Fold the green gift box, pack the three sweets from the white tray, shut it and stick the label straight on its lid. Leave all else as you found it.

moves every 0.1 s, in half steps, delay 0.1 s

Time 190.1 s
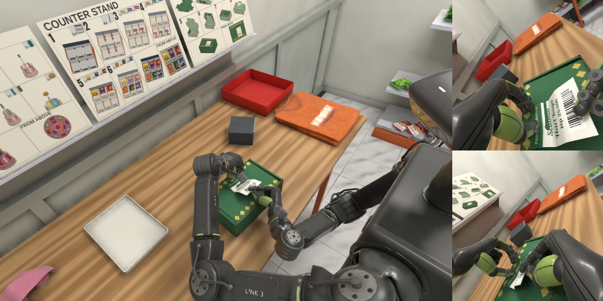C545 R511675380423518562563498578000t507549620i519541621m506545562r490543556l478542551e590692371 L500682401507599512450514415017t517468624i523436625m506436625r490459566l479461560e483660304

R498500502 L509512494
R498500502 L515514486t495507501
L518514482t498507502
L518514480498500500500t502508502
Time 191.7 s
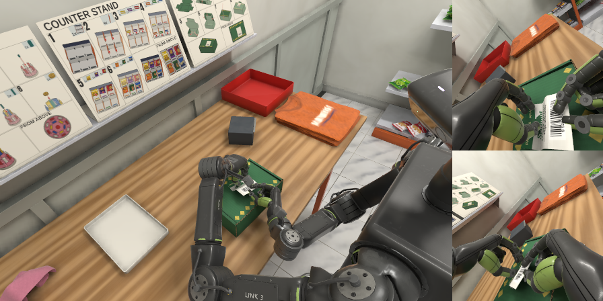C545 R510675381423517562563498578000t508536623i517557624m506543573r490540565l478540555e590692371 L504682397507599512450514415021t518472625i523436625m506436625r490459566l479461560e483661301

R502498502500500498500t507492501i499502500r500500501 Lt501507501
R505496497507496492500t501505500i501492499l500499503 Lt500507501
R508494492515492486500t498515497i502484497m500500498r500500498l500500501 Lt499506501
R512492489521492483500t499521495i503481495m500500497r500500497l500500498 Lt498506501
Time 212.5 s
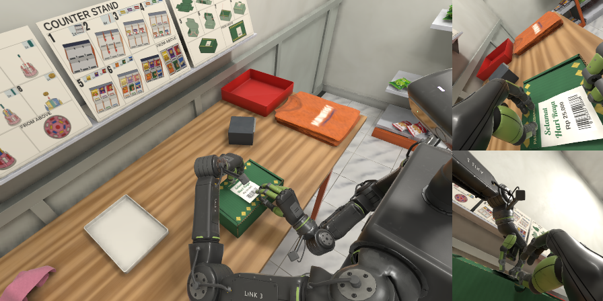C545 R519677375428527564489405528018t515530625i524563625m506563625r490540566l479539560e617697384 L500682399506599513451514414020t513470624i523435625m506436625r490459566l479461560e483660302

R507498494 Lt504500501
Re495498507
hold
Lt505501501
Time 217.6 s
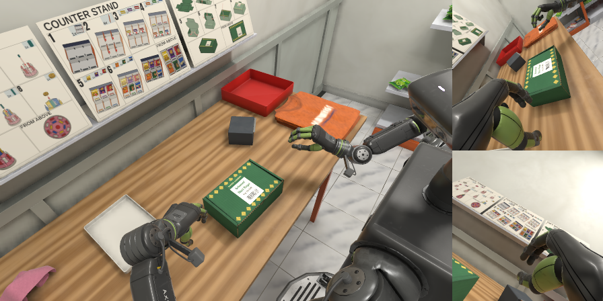C545 R551663421413540529462409513018t515531625i524563625m506563625r490540566l479539560e670639422 L471663337507598517460518410050t515486624i524421625m506421625r490459566l479461560e482643243

hold
hold
L500498500
L500500498
hold
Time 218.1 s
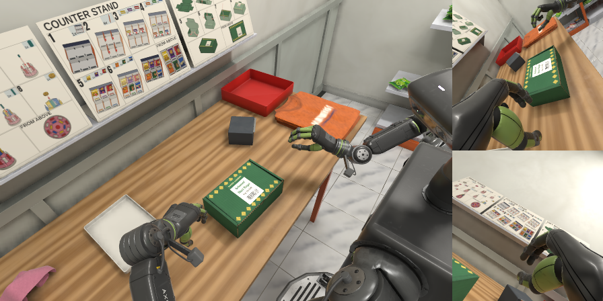C545 R551664421413540529462409513018t515531625i524563625m506563625r490540566l479539560e670639422 L471663338507598516460518410050t515486624i524421625m506421625r490459566l479461560e482643244

hold
L516506544t500498500i500502500m500503500
L532514587498502500500t500489500i500512500m500512500
L538516606498506500500t500489500m500512500
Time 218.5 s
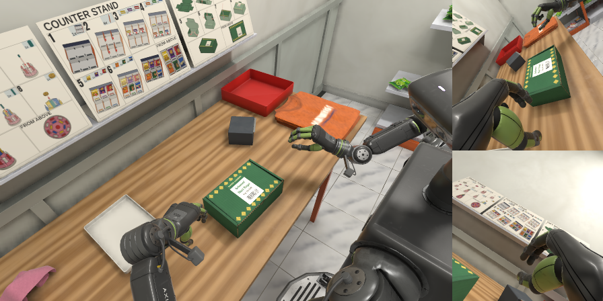C545 R551663421413540529462409513018t515531625i524563625m506563625r490540566l479539560e670639422 L473664344507598516459518410047t515485624i524422625m506422625r490459566l479461560e479647252

L537516604t500489500i500511500m500511500
L539516602500504502500t500497500
L538514600498506502500t500497500
L538514600t500500499
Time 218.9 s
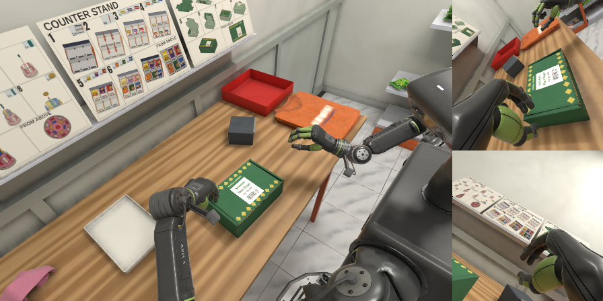C545 R551664421413540529462409513018t515531625i524563625m506563625r490540566l479539560e670639422 L482668367507599514455516412023t515474624i524435626m506435626r490459566l479461560e476653275

L538516600500504500500t501495499i500503499m500503499r500500499l500500499
L538518598500504500500t500499500i500501500m500501500r500501500l500501500
L539520592500504502500t500495499i500503499m500502499r500500499l500500499
L537524574t500493499i500503499m500502499r500500497l501500497
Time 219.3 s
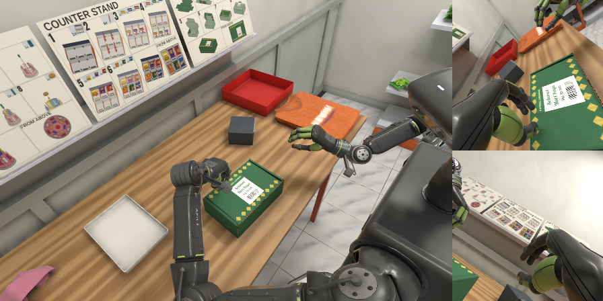C545 R551664421413540529462409514018t515531625i524563625m506563625r490540566l479539560e670639422 L490672389507599512452514413019t515471624i524437625m506437625r490460565l479461559e478655296

L535528556t500500501i500499500m500498500r500500501l500500501
L527532539500500500500i500497501
L520534524l500500502
L510532510
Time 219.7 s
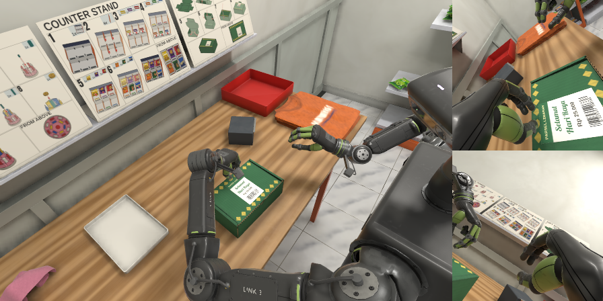C545 R551664421413540529462409513018t515531625i524563625m506563625r490540566l479539560e670639422 L497679401507599511451513414018t515470624i524436625m506436625r490460566l478461560e482657304

L504528499t500501500
L501516496
hold
hold
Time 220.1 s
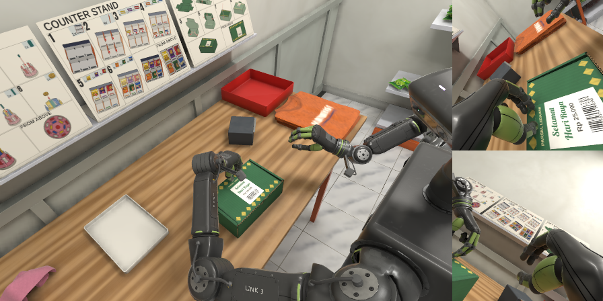C545 R551663421413540529462408513018t515531625i524563625m506563625r490540566l479539560e670639422 L498682402506599512451514414018t515469624i524436625m506436625r490460566l479461560e483658304

hold
L500498498t501503501
L498478492t501509500i500494500m500494500
L488452472t501521500i500485500m500485500
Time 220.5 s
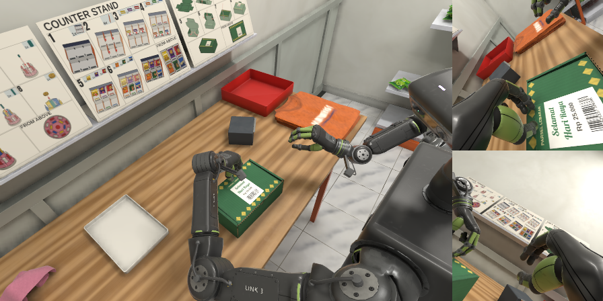C545 R551664421413540529462409514018t515531625i524563625m506563625r490540566l479539560e670639422 L498681402506599511451513414023t515473625i524434625m506434625r490460566l479461560e482658304

L475436444t500514500
L465450418504498499500
L460468400504496499500t499500500
L458480395502494500500
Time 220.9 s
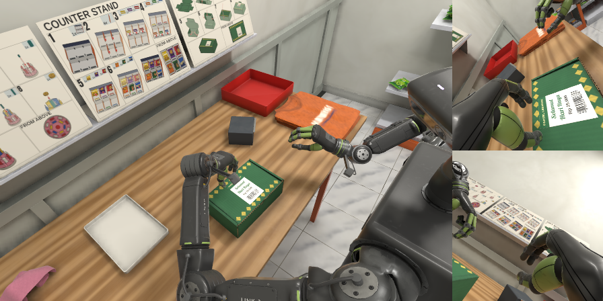C545 R551664421413540529462408513018t515531625i524563625m506563625r490540566l479539560e670639422 L491671386506599514453515413050t515486624i524421625m506421625r490460566l479461560e477655290

L458482395500494498500
L458482395500496498500
L458482395500496500500
L461482396500496500500
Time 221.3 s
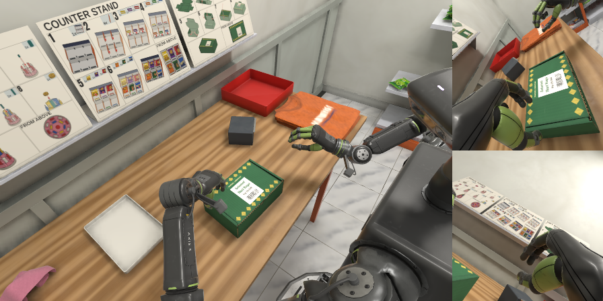C545 R551664421413540529462409513018t515531625i524563625m506563625r490540566l479539560e670639422 L481667363506599515457516411050t515486624i524421625m506421625r490460566l479461560e476651267

L461482396502496498500
L458482395502496498500
L462482402500496500500
L477488442e516478451
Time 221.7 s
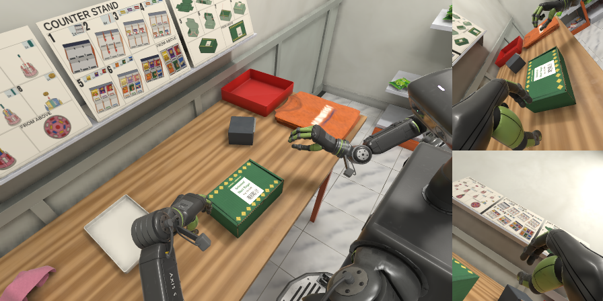C545 R551664421413540529462409513018t515531625i524563625m506563625r490540566l479539560e670639422 L472663341507598516460518410050t515486624i524421625m506421625r490460566l479461560e481644246

L494496481e506498489
L500500500
hold
hold
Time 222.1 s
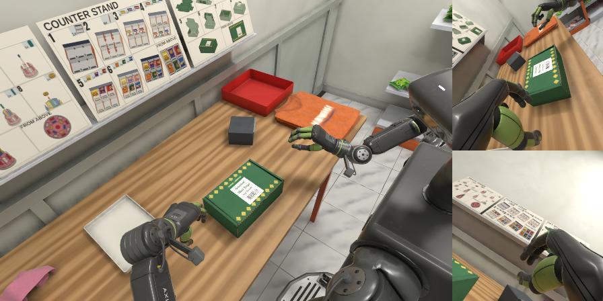C545 R551664421413540529462409513018t515531625i524563625m506563625r490540566l479539560e670639422 L471663338507598516460517410050t515486624i524421625m506421625r490460566l479461560e481643244

L502498500500498500500
hold
hold
hold
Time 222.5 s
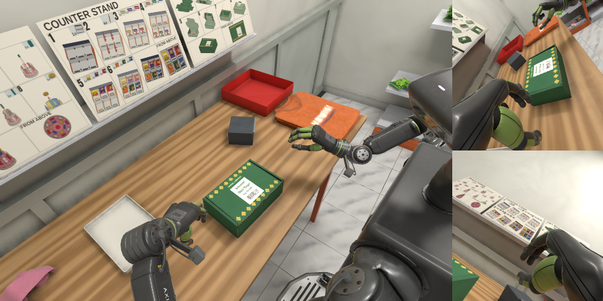C545 R551664421413540529462409513018t515531625i524563625m506563625r490540566l479539560e670639422 L471663339507598516461517410050t515486624i524421625m506421625r490460566l479461560e481643244

hold
hold
hold
hold
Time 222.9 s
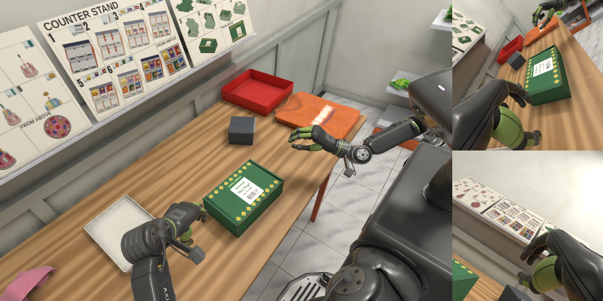C545 R551664421413540529462409513018t515531625i524563625m506563625r490540566l479539560e670639422 L471663339507598516461517410050t515486624i524421625m506421625r490460566l479461560e481643244

hold
hold
hold
hold
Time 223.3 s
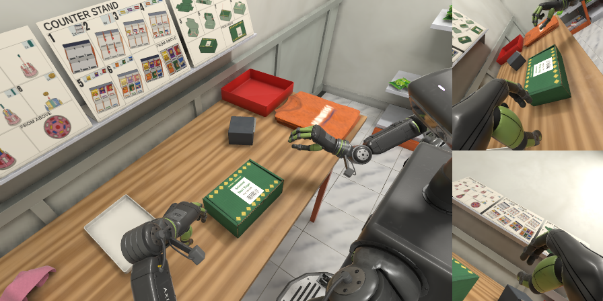C545 R551664421413540529462409513018t515531625i524563625m506563625r490540566l479539560e670639422 L471663339507598516461517410050t515486624i524421625m506421625r490460566l479461560e481643244

done
